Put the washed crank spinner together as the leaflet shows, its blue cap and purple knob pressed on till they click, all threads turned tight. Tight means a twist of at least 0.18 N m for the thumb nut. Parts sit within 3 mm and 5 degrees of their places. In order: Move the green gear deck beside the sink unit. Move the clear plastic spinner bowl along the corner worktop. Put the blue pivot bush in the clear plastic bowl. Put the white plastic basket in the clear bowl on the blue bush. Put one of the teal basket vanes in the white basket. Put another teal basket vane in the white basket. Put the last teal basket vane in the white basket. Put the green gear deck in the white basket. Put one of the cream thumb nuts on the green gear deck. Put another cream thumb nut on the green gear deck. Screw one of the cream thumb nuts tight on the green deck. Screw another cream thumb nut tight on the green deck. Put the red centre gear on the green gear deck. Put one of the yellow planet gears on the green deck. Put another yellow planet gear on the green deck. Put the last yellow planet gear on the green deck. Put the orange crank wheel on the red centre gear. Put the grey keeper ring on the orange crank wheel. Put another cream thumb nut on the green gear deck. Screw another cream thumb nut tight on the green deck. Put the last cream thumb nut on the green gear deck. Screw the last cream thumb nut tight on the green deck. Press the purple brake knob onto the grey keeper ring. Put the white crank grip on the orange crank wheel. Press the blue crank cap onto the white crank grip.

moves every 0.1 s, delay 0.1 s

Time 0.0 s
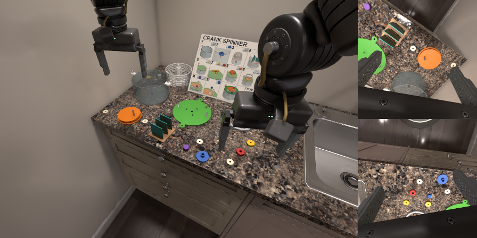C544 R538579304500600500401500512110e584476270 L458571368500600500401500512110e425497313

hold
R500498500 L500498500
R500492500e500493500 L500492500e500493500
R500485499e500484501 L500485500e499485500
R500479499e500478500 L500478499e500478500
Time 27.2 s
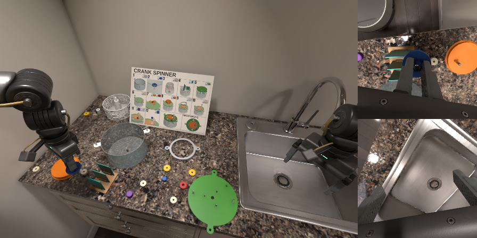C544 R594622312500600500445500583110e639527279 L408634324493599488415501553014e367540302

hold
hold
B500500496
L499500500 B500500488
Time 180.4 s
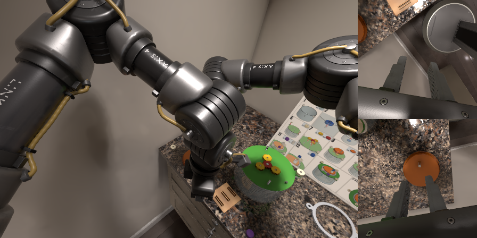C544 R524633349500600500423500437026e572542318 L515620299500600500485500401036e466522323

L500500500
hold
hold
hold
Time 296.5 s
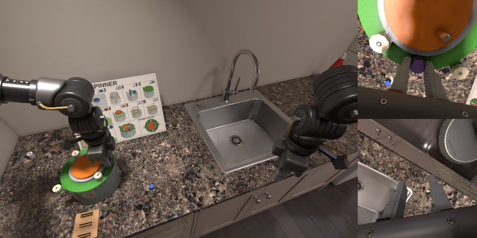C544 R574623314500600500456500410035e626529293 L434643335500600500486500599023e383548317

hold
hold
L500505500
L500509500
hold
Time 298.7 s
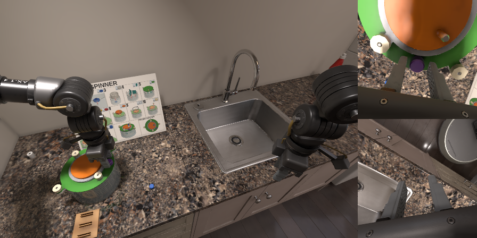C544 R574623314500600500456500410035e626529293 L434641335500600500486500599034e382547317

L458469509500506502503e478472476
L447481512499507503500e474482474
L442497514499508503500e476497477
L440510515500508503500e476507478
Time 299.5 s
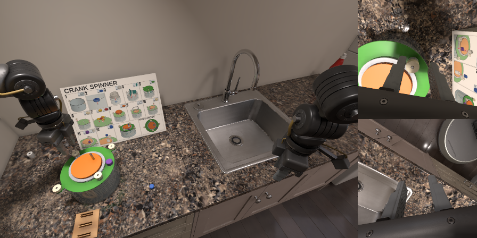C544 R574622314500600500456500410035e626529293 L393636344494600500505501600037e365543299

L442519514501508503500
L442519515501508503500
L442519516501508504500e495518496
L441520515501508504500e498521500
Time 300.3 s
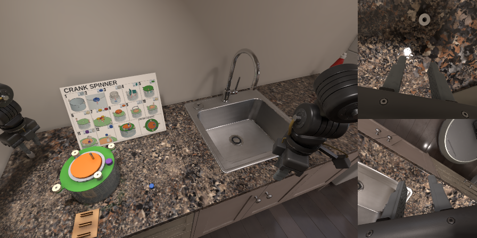C544 R574622314500600500456500410035e626528293 L343651355487599504528500596037e362556298

L468511509501504502500
L484505506501503502500
hold
hold
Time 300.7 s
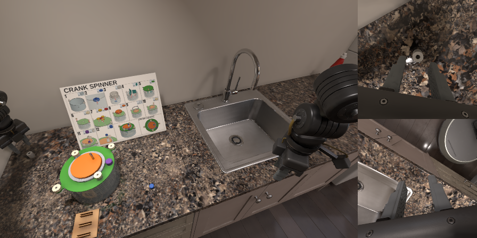C544 R574622314500600500456500410035e626528293 L329655358484599506535500594037e367562303

hold
hold
hold
L501501501
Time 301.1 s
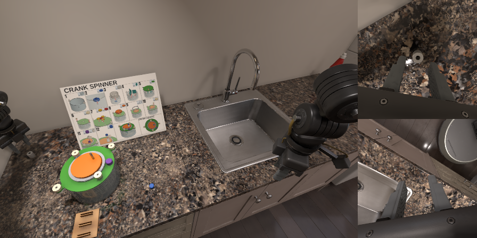C544 R574622314500600500456500410035e626528293 L329655359484598506535500594037e366562304

L501501501
hold
hold
L499510501
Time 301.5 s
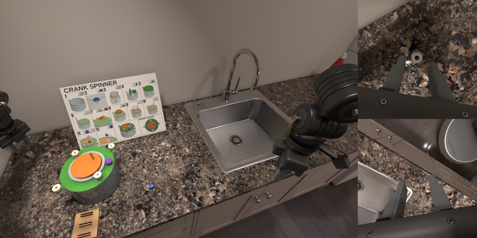C544 R574622314500600500456500410035e626528293 L329656359483598506535500594037e367562304

L499520501
L499526501
L499525501
L499521501
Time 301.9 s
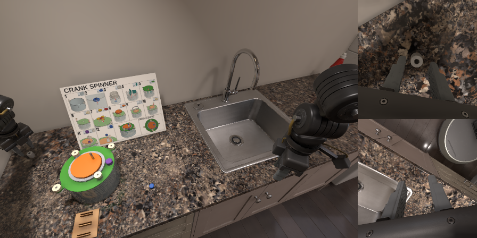C544 R574622314500600500456500410035e626528293 L329663359484598506535500594037e369568306

L499514500
L500507500
hold
L500500500
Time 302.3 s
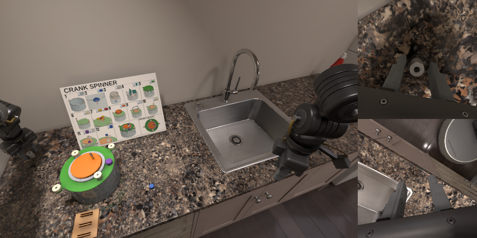C544 R574622314500600500456500410035e626528293 L329669360484598506535500594037e373574308

L500500500500500500463
hold
hold
hold
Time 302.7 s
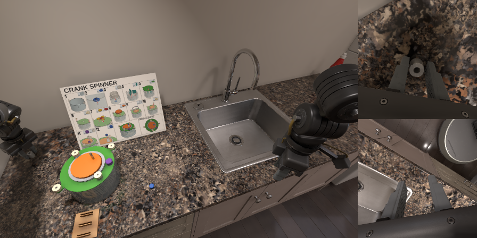C544 R574622314500600500456500410035e626528293 L329669360483598506535500594021e373574308

hold
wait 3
L500499499
hold
hold
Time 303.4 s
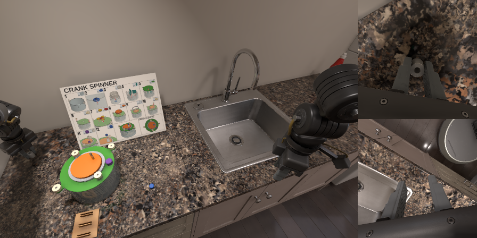C544 R574622314500600500456500410035e626528293 L329669359484598506535500594020e373574308

hold
L508492498
L518483495
L534475491e473474475
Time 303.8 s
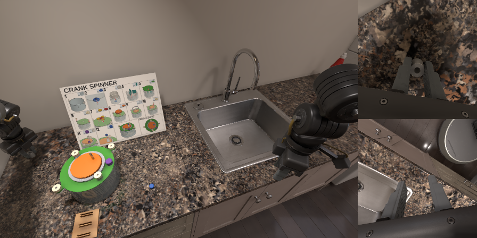C544 R574622314500600500456500410035e626528292 L331667359483598506535500594020e371572306

L547471487
L553468486
L555469486
L555470486e493481491
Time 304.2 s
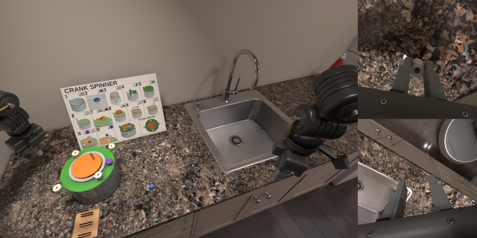C544 R574622315500600500456500410035e626529293 L350655355483598507535500594020e360562296

L556471486499501499500
L555471485
L555471485e507478508
L555471485e512471514
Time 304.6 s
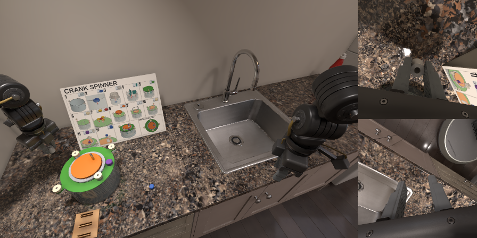C544 R574623314500600500456500410035e626529293 L373643349483598507536499593020e358555293

L556471485e518466518
L557472485e523467521
L557473485499500500500e527465522
L556474485e530464522
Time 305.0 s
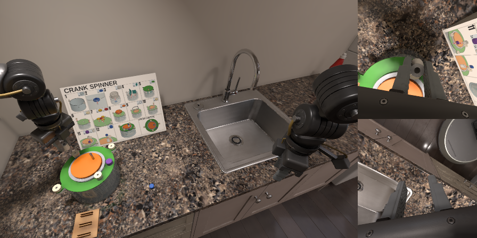C544 R574622314500600500456500410035e626528293 L396630343483598507537499593020e365542300

L553476485e536463522
L544480487e530472517
L532486491e523482512
L517493495
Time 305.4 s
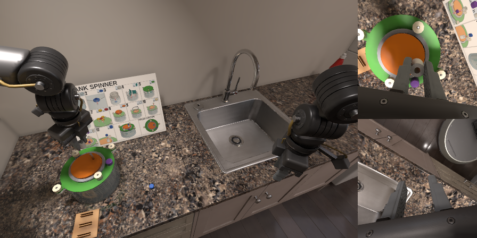C544 R574622314500600500456500410035e625528293 L416621338483598507537499593020e377528309

hold
hold
hold
L500509500500501500500
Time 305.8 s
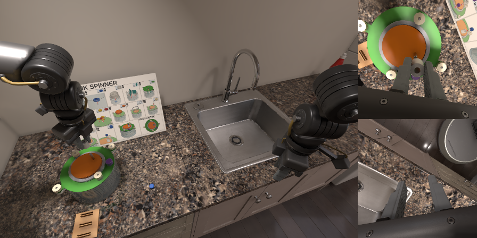C544 R574622314500600500456500410035e626528293 L419620337484598507537500593020e381526310

L500517500
L500521499
L499520500
L498516500
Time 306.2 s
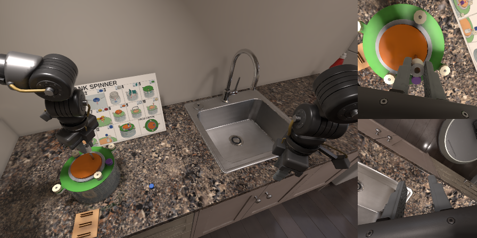C544 R574622314500600500456500410035e625528293 L419627337484598507537500593020e381530312

L499511499
L500505499
hold
L501500500
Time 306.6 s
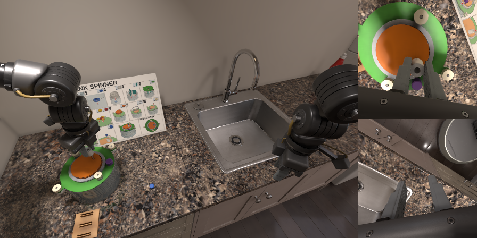C544 R574622314500600500456500410035e626528293 L419631337484598507537500593020e381533313

hold
L500502500
L500510500
L500519500
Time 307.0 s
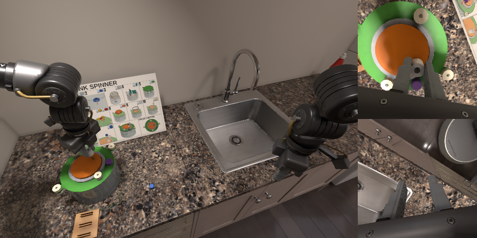C544 R574622314500600500456500410035e626528293 L419631337484598507537500593020e381533313

L500519500
L500514500
L500507500
L500502499500500500511
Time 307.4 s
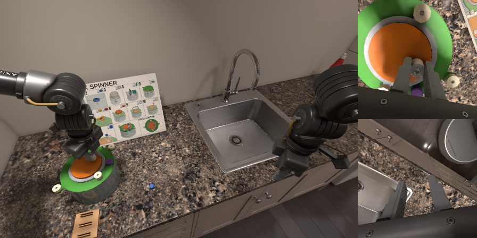C544 R574622314500600500456500410035e626528293 L419638337484598507537500593020e382538315

hold
hold
hold
L500497501
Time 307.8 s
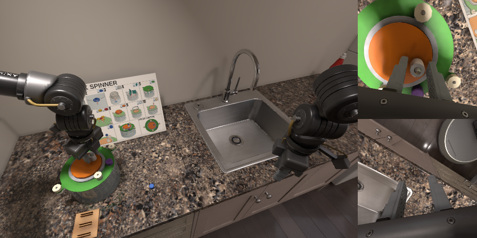C544 R574622314500600500456500410035e626528293 L419638337484598507537500593031e382539315

L500486500e500488497
L504477499
L523484493499499498500
L544499488498499496503
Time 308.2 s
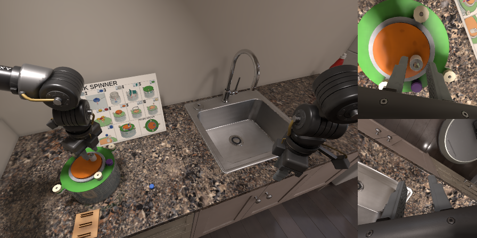C544 R574622314500600500456500410035e626529293 L420633337484598507537500593031e382535314

L555516487498500495500
L558527487498500495500e543517527
L557532486498499495500e546522526
L557533485498499495500e546527523
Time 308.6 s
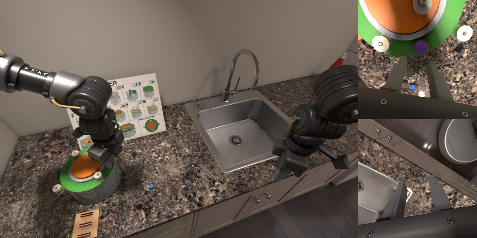C544 R574622314500600500456500410035e625528293 L443640331490599504537500593034e396538323

L556533485498499494500e545530519
L554533486498499494500
L543526490498499496500
L532520492499500497500
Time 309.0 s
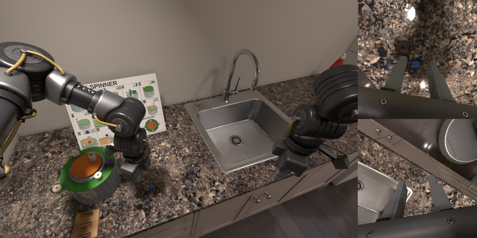C544 R574622314500600500456500410035e626528293 L466654326498600501535500594034e415550333

L517510496
L505503498
hold
hold
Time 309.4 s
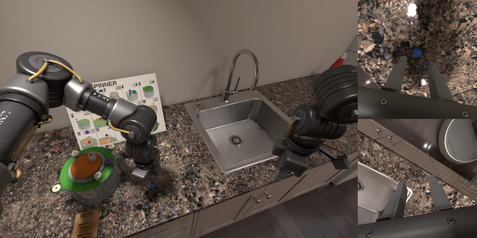C544 R574622314500600500456500410035e625529293 L473658324500600500535500594034e423556334

hold
hold
L500510500
L499520500
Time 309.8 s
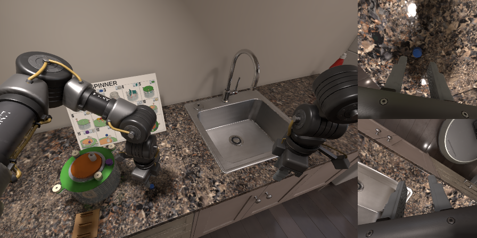C544 R574622314500600500456500410035e625529293 L473658325500600500535500594034e422555334

L499526500
L499525500
L500521500e502513500
L500514500
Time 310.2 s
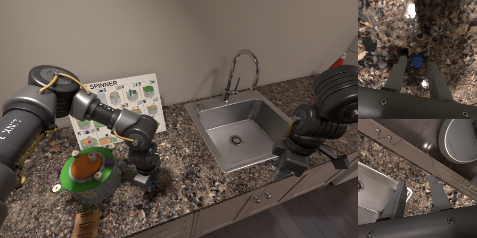C544 R574622314500600500456500410035e626529293 L472668324500600500535500594034e423563334

L500507500
hold
hold
L500500499500500500466
hold
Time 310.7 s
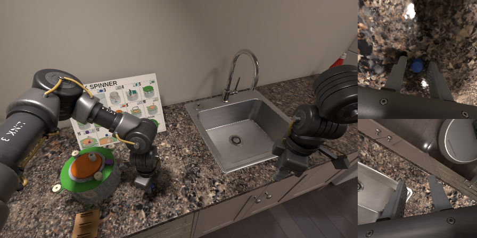C544 R574622314500600500456500410035e626529293 L472671325500600500535500594034e424566334

hold
L500500500
hold
hold
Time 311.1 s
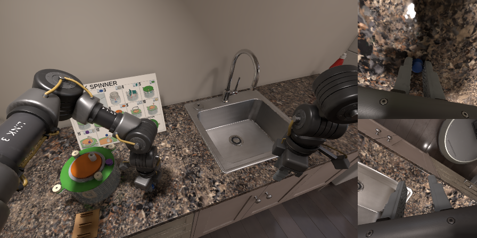C544 R574622314500600500456500410035e626529293 L472671325500600500535500594018e424566334

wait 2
L493488502
L483476504
L470464508
L458457510
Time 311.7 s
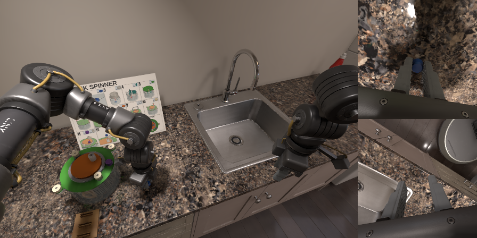C544 R574623314500600500456500410035e625529293 L467665326500600500535500594018e420562333

L452453511
L451453511499501500500e447459477
L452454512e450461473
L452455512e452467469
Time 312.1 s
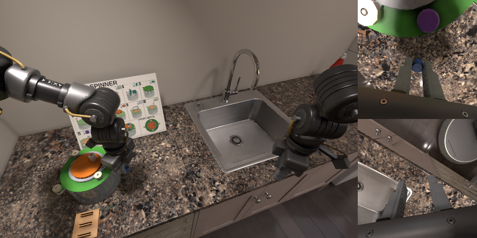C544 R574622314500600500456500410035e626528293 L448645330500600500536500593018e399545326

L448459513e453474466
L446465513e455481464
L455474511500501500500e468489471
L466482508e479493479
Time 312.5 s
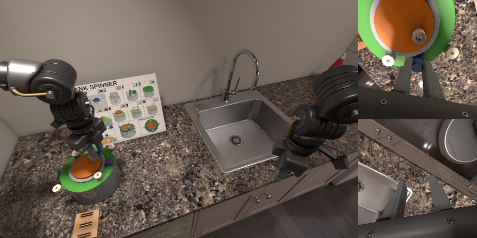C544 R574622314500600500456500410035e626529293 L426629335501600500536500593018e379535312

L482491505
hold
hold
hold
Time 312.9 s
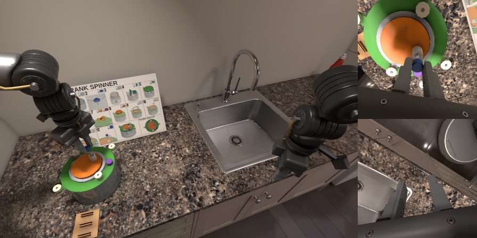C544 R574623314500600500456500410035e626529293 L420625337500600500537500593018e373533306

hold
hold
hold
L500500500
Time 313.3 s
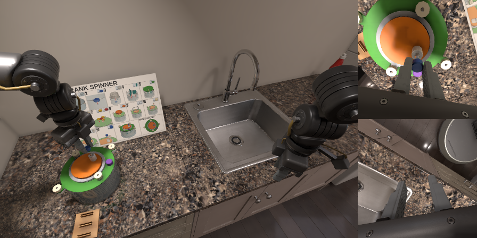C544 R574622314500600500456500410035e626529293 L420626337500600500537500593018e373533306

hold
hold
hold
hold
L499509499
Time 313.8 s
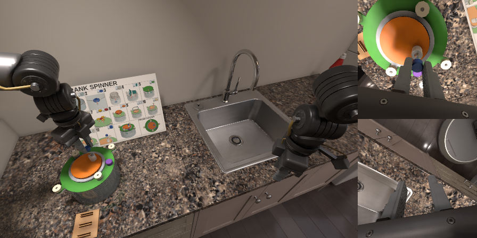C544 R574623314500600500456500410035e625529293 L420626337500600500537500593018e373533306

L499518499
L500517500
L500511501
L500507500
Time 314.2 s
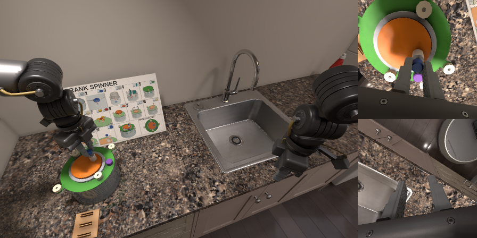C544 R574623314500600500456500410035e626529293 L419631337500600500537500593018e373536307

L500506499
L500504500
hold
L500501500
